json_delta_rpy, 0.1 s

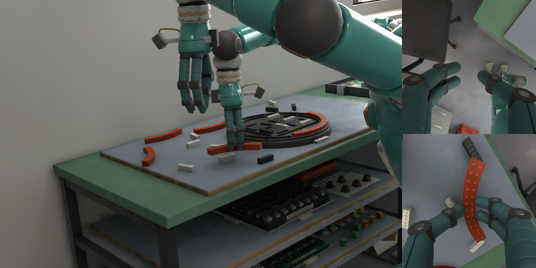R 486 55 69, -3 7 -100, -41 91 8, 14, tips 0 -14 145, 12 16 147, -12 17 146. L 450 345 239, 1 5 -100, 0 -100 -5, 24, tips 0 21 145, 12 -20 146, -12 -20 146. Base. Camera 85 1278 463, 35 -89 -27, -93 -34 -9

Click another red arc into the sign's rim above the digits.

{"right": {"position": {"x": 3.9, "y": -21.9, "z": 4.7}, "rotation": {"roll": 0.0, "pitch": -0.3, "yaw": 2.4}, "grip": 0.00}}
